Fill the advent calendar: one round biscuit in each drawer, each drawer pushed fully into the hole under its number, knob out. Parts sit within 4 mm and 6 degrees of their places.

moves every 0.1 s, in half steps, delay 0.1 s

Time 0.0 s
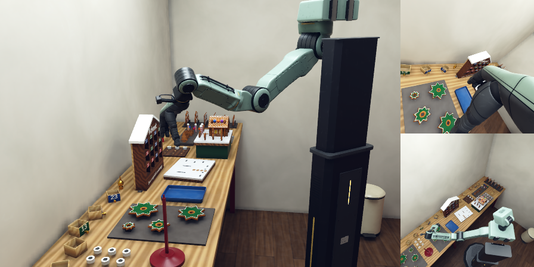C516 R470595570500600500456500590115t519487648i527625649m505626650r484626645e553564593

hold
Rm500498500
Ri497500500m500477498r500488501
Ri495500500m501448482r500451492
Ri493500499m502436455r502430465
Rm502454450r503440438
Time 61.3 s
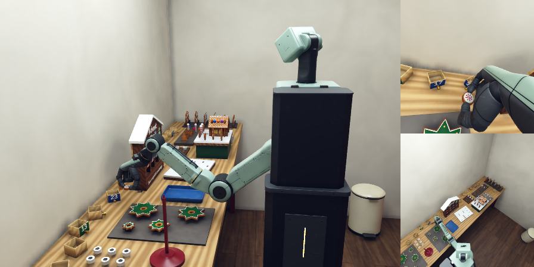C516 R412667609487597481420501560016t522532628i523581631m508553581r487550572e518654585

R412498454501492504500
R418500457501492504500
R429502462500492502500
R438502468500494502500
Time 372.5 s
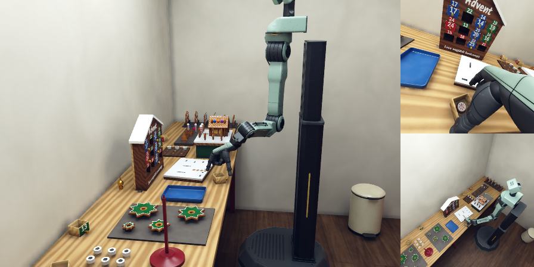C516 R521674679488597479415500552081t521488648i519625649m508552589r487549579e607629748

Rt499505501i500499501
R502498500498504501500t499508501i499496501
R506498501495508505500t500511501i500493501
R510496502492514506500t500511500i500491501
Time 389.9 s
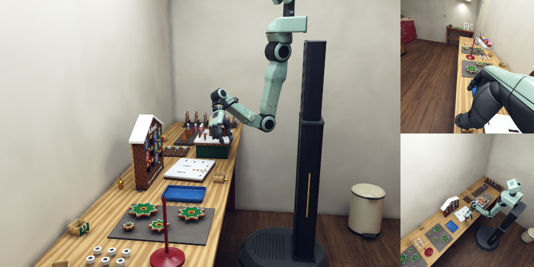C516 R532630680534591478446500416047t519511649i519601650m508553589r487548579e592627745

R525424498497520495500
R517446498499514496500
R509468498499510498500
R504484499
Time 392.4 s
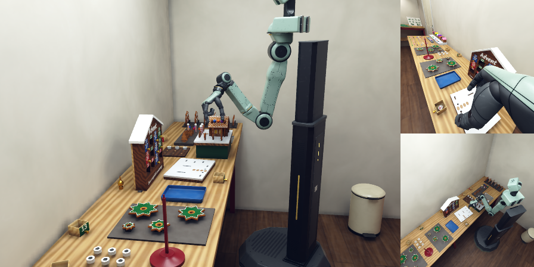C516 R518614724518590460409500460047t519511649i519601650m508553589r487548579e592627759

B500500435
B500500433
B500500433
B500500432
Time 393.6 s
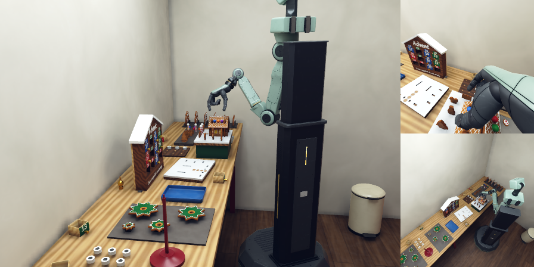C516 R525614793491590457402500521047t519511649i519601650m508553589r487548579e606627778

B500500440
B500500442
B500500446
B500500449
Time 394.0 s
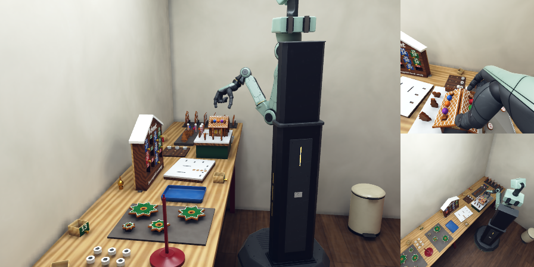C516 R536614812483590460408500539047t519511649i519601650m508553589r487548579e613627782

B500500452
B500500455
B500500459
B500500463
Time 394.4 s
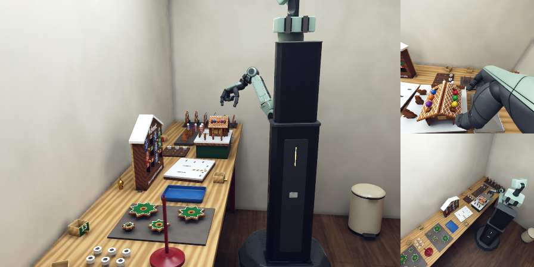C516 R546614825477590463415500552047t519511649i519601650m508553589r487548579e618627784

R498500500 B500500468
B500500472
B500500476
B500500481
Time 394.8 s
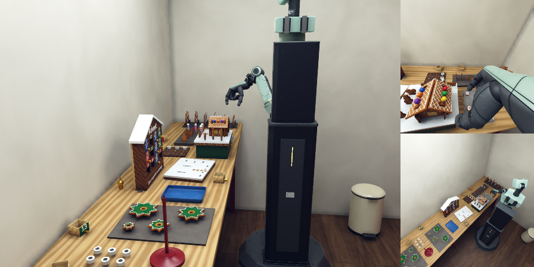C516 R554614832474590465420500560047t519511649i519601650m508553589r487548579e622627784

B500500486
R499500498 B500500490
hold
B498500499
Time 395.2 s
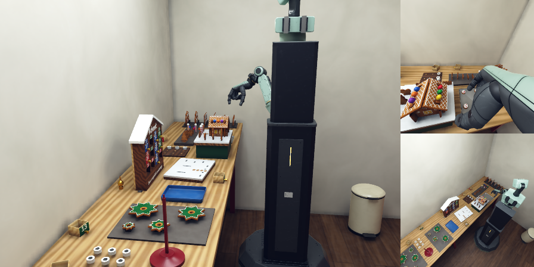C516 R557614835472590466423500563047t519511649i519601650m508553589r487548579e624627785

B493500500
B486500500
B479500500
B472500499
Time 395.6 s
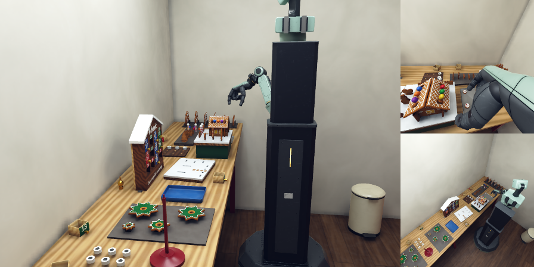C516 R557614831472590466423500563047t519511649i519601650m508553589r487548579e623627781

B466500499
B460500498
B455500498
B451500498
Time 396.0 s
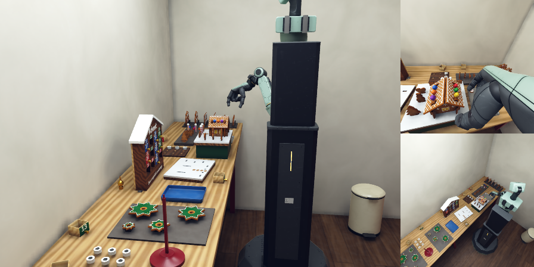C516 R554614815472590466423500564047t519511649i519601650m508553589r487548579e621627767

B447500498
B443500497
B441500497
B439500497
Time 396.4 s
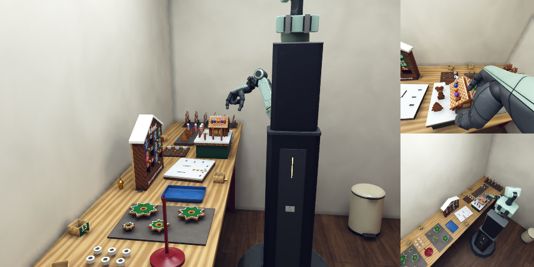C516 R550614791472590466423500564047t519511649i519601650m508553589r487548579e617627744

B438500498
B437500498
B438500497
B440500497
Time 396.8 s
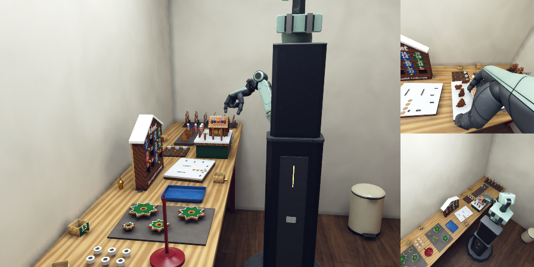C516 R546614764472590467424500565047t519511649i519601650m508553589r487548579e612627716

B443500498
B445500498
B448500498
B453500498
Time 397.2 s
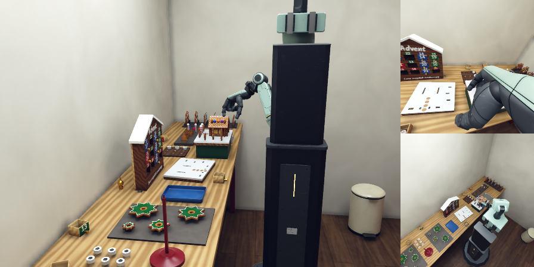C516 R541614740472590467424500565047t519511649i519601650m508553589r487548579e607627691

B458500498
B463500498
B469500499
B476500499
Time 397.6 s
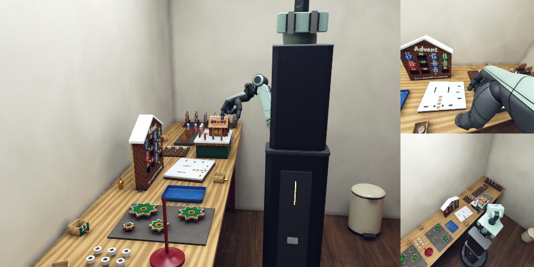C516 R538614722471590467425500566047t519511649i519601650m508553589r487548579e603627672

B482500499
R501500504 B489500500
hold
hold
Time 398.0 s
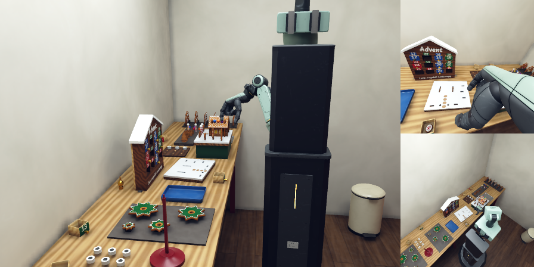C516 R537614715471590467425500566047t519511649i519601650m508553589r487548579e601627663

hold
hold
hold
hold
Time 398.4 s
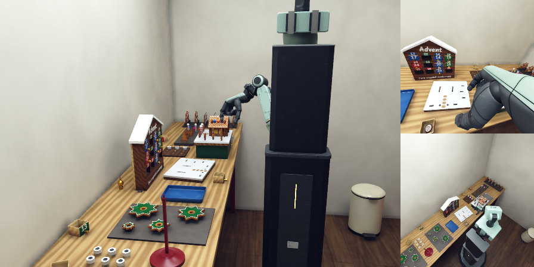C516 R537614716471590467425500566047t519511649i519601650m508553589r487548579e601627664

hold
hold
R501508496500504500500
R501516488500510502500
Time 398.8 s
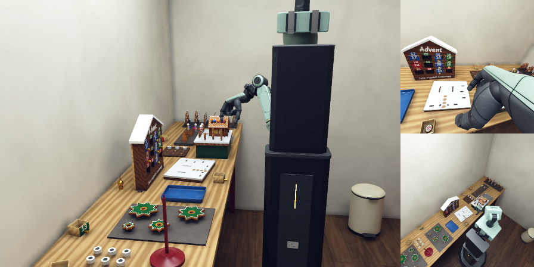C516 R537614716471590467425500566047t519511649i519601650m508553589r487548579e601627664

R500530475498516501500
R498544467498524501500
R497554462497530503500
R498560458497534505500
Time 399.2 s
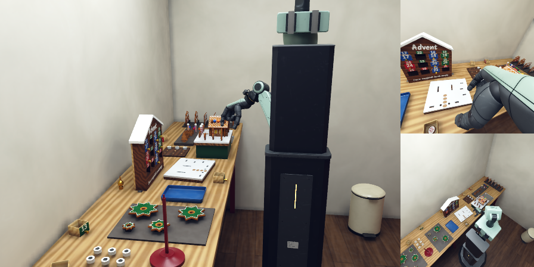C516 R536622710465589470436501577047t519511649i519601650m508553589r487548579e606629651

R499562454499534506500
R500560457499532504500
R501538471499522504500
R500514490
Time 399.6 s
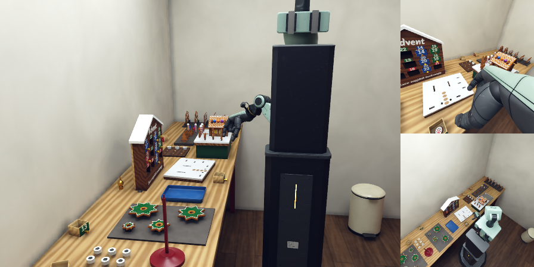C516 R536635701456587478456501590047t519511649i519601650m508553589r487548579e621627628

hold
hold
hold
hold
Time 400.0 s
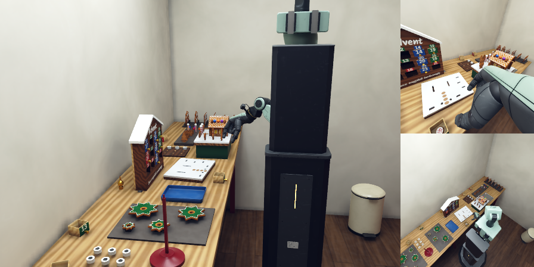C516 R535636701455587479458500591047t519511649i519601650m508553589r487548579e624626625

hold
hold
B499500500
B494500500
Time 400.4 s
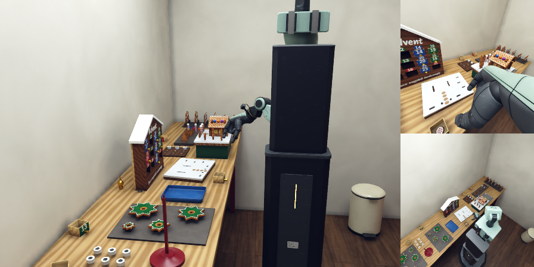C516 R536636701455587479458500591047t519511649i519601650m508553589r487548579e624626625

B485500501
B476500501
B468500502
B461500502
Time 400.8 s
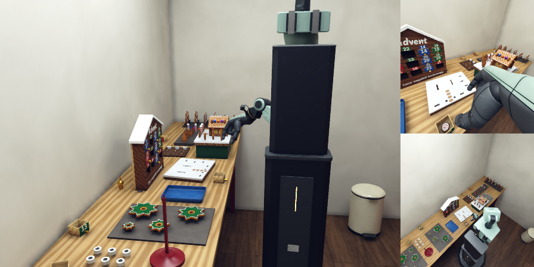C516 R534636694455587478457500590047t519511649i519601650m508553589r487548579e622626619

B455500502
B450500503
B445500503
B442500503
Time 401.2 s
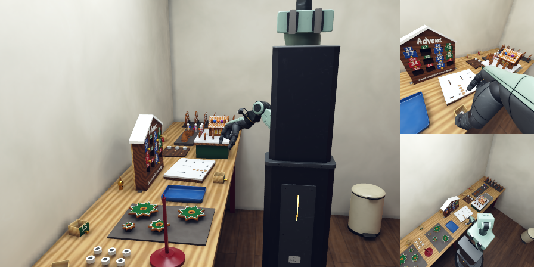C516 R529636672455587478456500590047t519511649i519601650m508553589r487548579e618626600

B441500504
B440500504
B441500504
B444500504
